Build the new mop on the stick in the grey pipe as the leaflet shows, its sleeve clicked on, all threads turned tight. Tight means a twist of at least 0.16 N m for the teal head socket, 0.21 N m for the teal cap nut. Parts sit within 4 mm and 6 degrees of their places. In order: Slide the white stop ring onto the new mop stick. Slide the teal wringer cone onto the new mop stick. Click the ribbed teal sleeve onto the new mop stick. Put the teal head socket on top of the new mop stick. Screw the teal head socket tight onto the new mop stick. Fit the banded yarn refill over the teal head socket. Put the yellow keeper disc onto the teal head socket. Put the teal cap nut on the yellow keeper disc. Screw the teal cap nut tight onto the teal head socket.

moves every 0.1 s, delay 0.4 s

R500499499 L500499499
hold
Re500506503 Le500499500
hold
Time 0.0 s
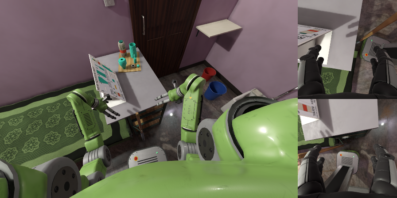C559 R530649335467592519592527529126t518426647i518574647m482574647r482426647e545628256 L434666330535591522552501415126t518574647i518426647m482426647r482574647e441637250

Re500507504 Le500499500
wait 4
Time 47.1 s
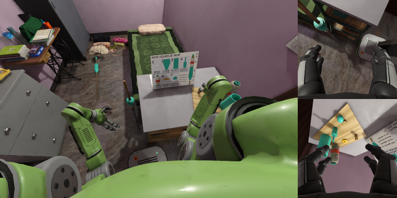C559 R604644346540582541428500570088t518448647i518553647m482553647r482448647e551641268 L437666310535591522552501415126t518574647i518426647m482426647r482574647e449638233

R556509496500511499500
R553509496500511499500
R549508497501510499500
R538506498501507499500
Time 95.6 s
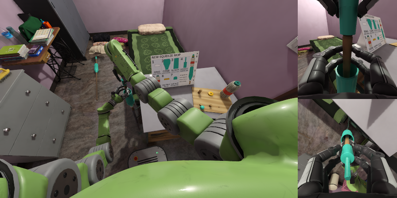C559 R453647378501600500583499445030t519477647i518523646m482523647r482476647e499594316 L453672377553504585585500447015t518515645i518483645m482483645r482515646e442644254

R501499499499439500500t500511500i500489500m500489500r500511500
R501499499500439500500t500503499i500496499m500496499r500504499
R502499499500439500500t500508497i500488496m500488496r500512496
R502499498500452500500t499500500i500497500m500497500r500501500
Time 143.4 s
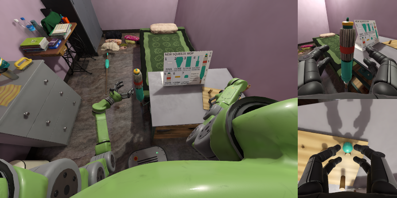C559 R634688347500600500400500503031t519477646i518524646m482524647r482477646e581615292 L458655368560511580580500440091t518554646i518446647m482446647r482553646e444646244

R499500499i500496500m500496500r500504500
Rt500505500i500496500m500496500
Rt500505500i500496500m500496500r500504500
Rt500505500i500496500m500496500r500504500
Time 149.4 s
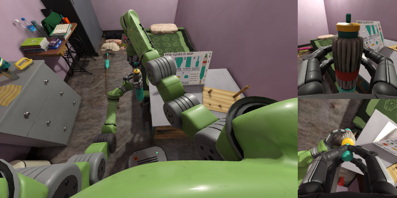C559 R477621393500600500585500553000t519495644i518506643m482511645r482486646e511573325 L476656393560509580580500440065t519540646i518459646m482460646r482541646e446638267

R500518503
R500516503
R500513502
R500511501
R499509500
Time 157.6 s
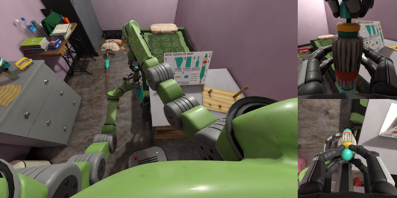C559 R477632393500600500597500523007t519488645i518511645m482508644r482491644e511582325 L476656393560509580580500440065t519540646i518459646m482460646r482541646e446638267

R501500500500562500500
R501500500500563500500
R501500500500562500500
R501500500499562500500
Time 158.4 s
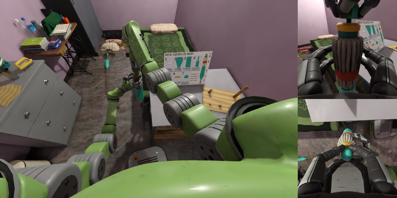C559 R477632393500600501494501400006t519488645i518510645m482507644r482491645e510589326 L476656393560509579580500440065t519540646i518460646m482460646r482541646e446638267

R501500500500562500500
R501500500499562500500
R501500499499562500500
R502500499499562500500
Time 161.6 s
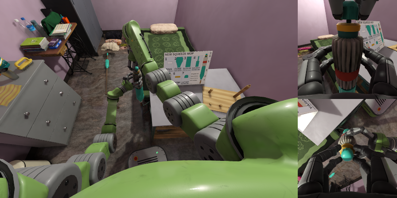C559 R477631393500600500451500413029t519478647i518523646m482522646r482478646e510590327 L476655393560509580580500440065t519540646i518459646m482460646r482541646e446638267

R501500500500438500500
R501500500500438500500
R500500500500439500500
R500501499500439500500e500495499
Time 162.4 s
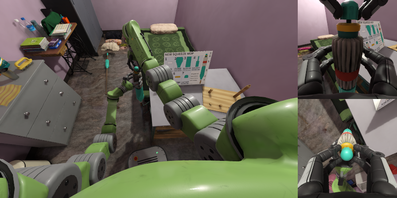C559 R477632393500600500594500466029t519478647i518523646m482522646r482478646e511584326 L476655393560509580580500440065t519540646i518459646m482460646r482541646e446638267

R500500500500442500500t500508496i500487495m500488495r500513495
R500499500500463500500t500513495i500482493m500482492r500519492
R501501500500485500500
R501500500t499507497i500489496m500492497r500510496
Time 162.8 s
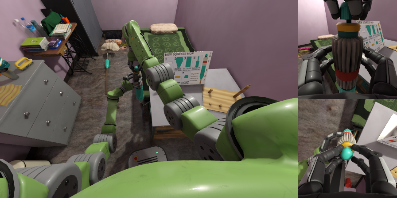C559 R478632393500600500586500551018t519484647i518518646m482517646r482483646e511581325 L476655393560509580580500440065t519540646i518459646m482460646r482541646e446638267

Rt499507497i500488496m500491497r500510496
R501500500500504500500
R501500500500524500500t499508497i500488495m500490496r500511495
R501500500500547500500i500488495
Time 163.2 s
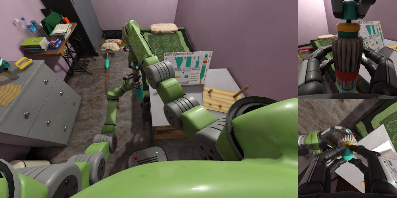C559 R477632393500600500556500583007t519489645i518512644m482508643r482491644e511578325 L476655393560509580580500440065t519540646i518459646m482460646r482541646e446638267

R501500500500560500500i500488495r500512495
R501500500500562500500t499509496i500487494m500490495
R501500500500562500500
R501501500500562500500
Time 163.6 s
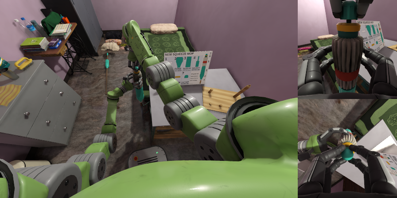C559 R477632393500600500572500569007t519488645i518511644m482508643r482491644e511579325 L476655393560509580580500440065t519540646i518460646m482460646r482541646e446638267

R501500500500562500500
R501500500500562500500
R501501500500562500500
R501501500500562500500
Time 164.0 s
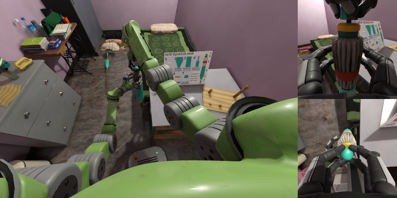C559 R477632393500600500599500489007t519488645i518511644m482508643r482491644e511583325 L476655393560509580580500440065t519540646i518459646m482460646r482541646e446638267

R501500500499562500500
R501500500499562500500
R501501500500562500500
R501501500500561500500
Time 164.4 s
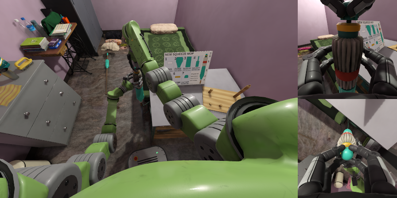C559 R477632393500600501555501417007t519488645i518511644m482508643r482491644e511587326 L476655393560509580580500440065t519540646i518460646m482460646r482541646e446638267

R502500499500561500500
R502500500499562500500
R501501500499563500500
R501501500500562500500
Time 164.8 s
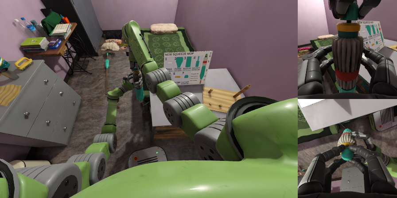C559 R477632393500600501472501404007t519488645i518511644m482508643r482491644e510589326 L476655393560509579580501440065t519540646i518460646m482460646r482541646e446638267

R501500499500562500500
R501501499500562501500
R501501499500562501500
R501501500499562500500
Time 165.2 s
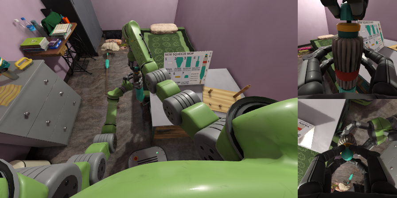C559 R477632394500600500408500460007t519488645i518511644m482508643r482491644e510590327 L476655393560509579580501440065t519540646i518460646m482460646r482541646e446638267

R501501500499562500500
R501501500500561500500
R501501499500562500500
R501501499500562500500i500488495m500490496
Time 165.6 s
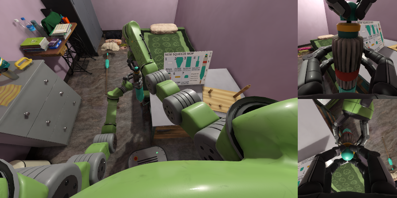C559 R477632394500600501410499544006t519489645i518511644m482508643r482491644e510592327 L476655393560509579580501440065t519540646i518460646m482460646r482541646e446639267

R501501500500562500500t499504498i500493497m500496498r500506497
R501501500500558500500t499496501i500503501m500506502r500495501
R501500500500537501500t499490502i500510502m500513503r500488502
R501500500500511500500t500490502i500511503m500514503r500486503
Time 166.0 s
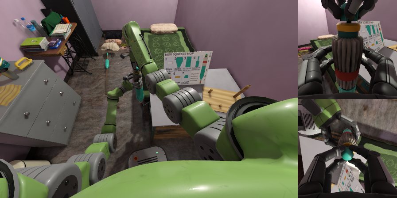C559 R477632394500600500476500597007t519489645i518511644m482508643r482491644e510592327 L476655393560509579580500440065t519540646i518460646m482460646r482541646e446638267

R501501500500479500500t500491501i500511502m500512502r500488502
R500500499500454500500t500497500i500505501m500505501r500495501
R500500499500441500500i500501500m500501500r500499500
R500500500500438500500t500501500i500499500m500499500r500501500
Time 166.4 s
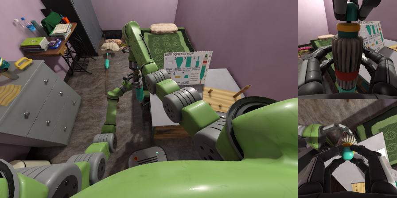C559 R478632394500600500540500592018t518482646i518516645m482516645r482485645e510592327 L476655393560509580580500440065t519540646i518459646m482460646r482541646e446638267

R500500500500438500500t500501500
R501500500500438500500i500499500
R501500499500438500500
R500499500500438500500
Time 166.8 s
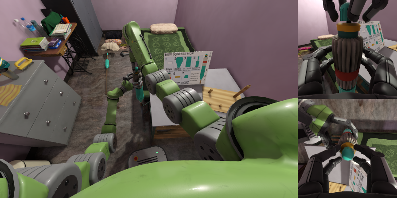C559 R477632393500600500478500598030t518477646i518523647m482523647r482477647e510592327 L476655393560509580580500440065t519540646i518459646m482460646r482541646e446638267

R500500500500438500500
R500500500500438500500
R501500500500438500500e500501500 Le500500499
R500500499500439500500
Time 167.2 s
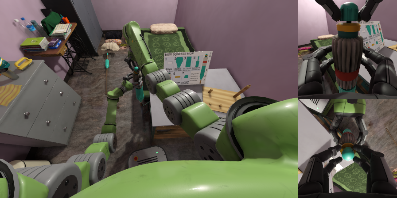C559 R478632393500600500411500546028t518478646i518522647m482522647r482478647e510592327 L476655393560509580580500440065t519540646i518459646m482460646r482541646e446638267

R500500500501439500500
R500500500501438500500
R501500500500438500500
R501500499500438500500
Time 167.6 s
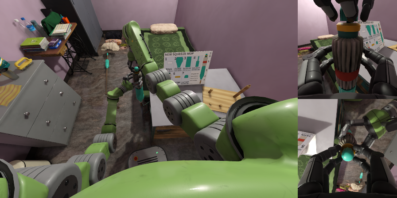C559 R477632393500600500408500461028t518478646i518522647m482522647r482478647e510591327 L476655393560509580580500440065t519540646i518459646m482460646r482541646e446638267

R501500499500438500500
R500500500501438500500
R500500500501438500500
R500500500500438500500
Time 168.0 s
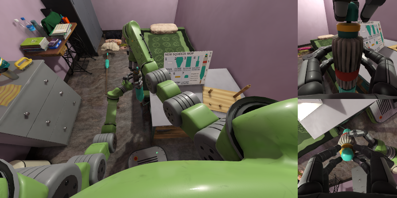C559 R477632394500600500460500408028t518478646i518522647m482522647r482478647e510590327 L476655393560509580580500440065t519540646i518459646m482460646r482541646e446638267

R501501500500439499500
R501500500500439500500
R500500500500438500500
R500500500500438500500t500503500i500497500m500497500r500503500
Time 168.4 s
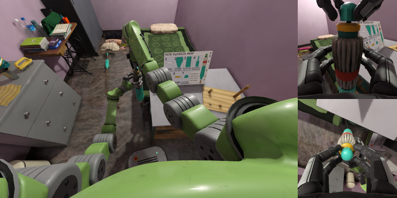C559 R477632393499600500554501416028t518478646i518522647m482522647r482478647e511588326 L476655393560509580580500440065t519540646i518459646m482460646r482541646e446638267

R500500500501438500500t500508500i500491500m500492500r500509500
R501500499500438500500t500501500i500498500m500498500r500502500
R501500500500439500500t500506498i500491497m500491497r500509497e501493498
R500500500500442500500t500504500i500496500m500496500r500504500
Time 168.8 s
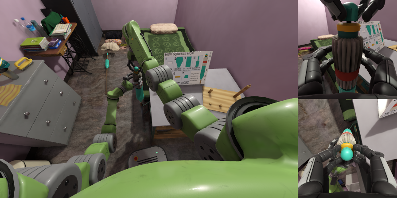C559 R477632394500600500599500487028t518478646i518522647m482522647r482478647e511584326 L476655393560509580580500440065t519540646i518459646m482460646r482541646e446638267

R500500500500462500500t500504500r500504500
Rt500497501i500503501m500498501r500502501
Rt500501499i500495498m500497499r500504499
Rt500507497i500488495m500490495r500511495
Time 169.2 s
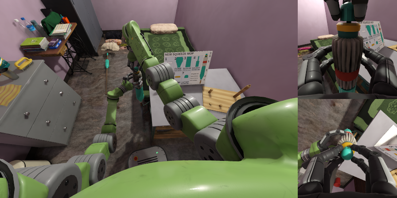C559 R477632393500600500574500567015t518484646i518515646m482515645r482485646e511581325 L476655393560509580580500440065t519540646i518459646m482460646r482541646e446638267

Rt500513495i500482492m500485493r500516492
R501500500500504501500t500508497i500487495m500491496r500509496
R501500500500524501500r500506497
R501500500500546500500
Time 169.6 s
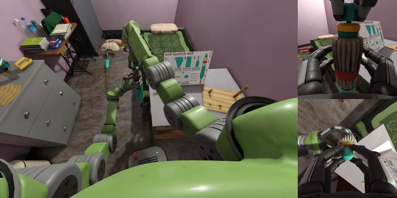C559 R477632393500600500557500582015t518484646i518515647m482513646r482488646e511579325 L476655393560509580580500440065t519540646i518459646m482460646r482541646e446638267

R500500500500559500500
R500500500500562500500t500508497i500487495m500492497r500508497
R500500500499562500500t500510496i500485493m500490496r500511495
R501500500499561500500t500511495i500483492m500488495r500512494
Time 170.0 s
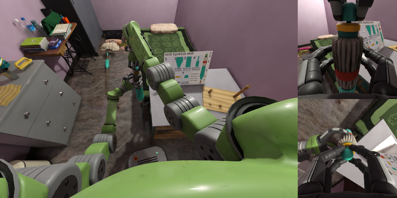C559 R477632393499600500567500575009t519487645i518513646m482509644r482492644e511581325 L476655393560509580580500440065t519540646i518459646m482460646r482541646e446638267

R501500500500561500500m500489495
R501500500500562500500
R501500500500562500500r500512495
R501500500500562500500
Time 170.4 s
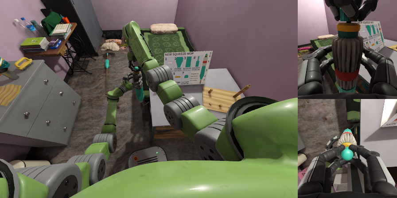C559 R477632393499600500599501489008t519488645i518512645m482508644r482492644e511584325 L476655393560509580580500440065t519540646i518459646m482460646r482541646e446638267

R501500500499562500500
R501500500499562500500
R502500500499562500500
R502500500500562500500
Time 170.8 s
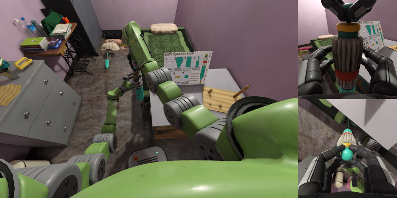C559 R477633393499600501556501417007t519488645i518511645m482508644r482492644e511588326 L476655393560509580580500440065t519540646i518460646m482460646r482541646e446638267

R502500500500562500500
R501500500500562500500
R501500500499562500500t499511496i500483493m500487494r500514494
R501500499499561500500
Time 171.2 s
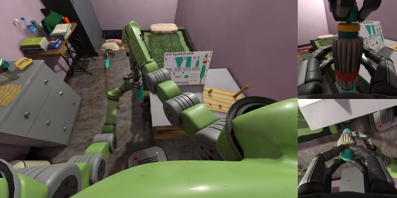C559 R477633393499600500483500401007t519488645i518511645m482508644r482492644e510590326 L476655393560509579580500440065t519540646i518460646m482460646r482541646e446638267

R502500499499562500500
R501500499500562500500
R501500499500562500500
R501500499500561500500
